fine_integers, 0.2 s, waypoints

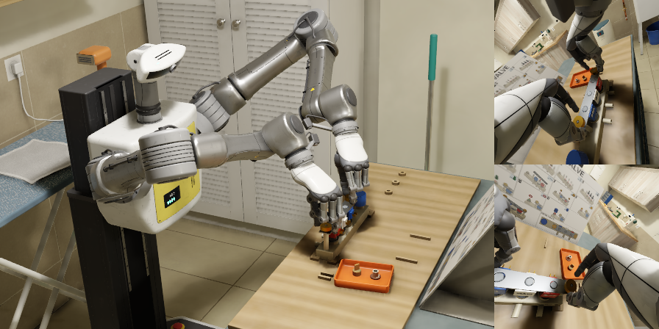R 600 -103 107, 3 -2 -100, 92 -39 4, 21, tips 14 24 134, 16 77 136, 7 47 79, -11 44 71. L 593 53 107, 3 -4 -100, -66 75 -4, 21, tips 14 -25 135, 16 -77 135, 7 -47 80, -11 -44 72. Base. Camera 1183 -1477 954, -45 79 -42, 88 47 -6
59976,-10306,10714,25875,17215,265,2140,1423,2425,13423,1637,7686,13564,678,4683,7926,-1086,4365,7119,59343,5330,10721,-11020,29291,-655,2086,1429,-2481,13453,1649,-7696,13545,673,-4677,8006,-1068,-4357,7157,0,0,0

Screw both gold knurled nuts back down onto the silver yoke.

59868,-9923,11716,25883,17219,275,2124,1410,2444,13423,1624,7669,13549,669,4703,7982,-1084,4366,7133,59641,5750,11735,-11151,29251,-647,2092,1459,-2488,13456,1641,-7648,13543,658,-4695,7981,-1068,-4316,7113,-1,4,4
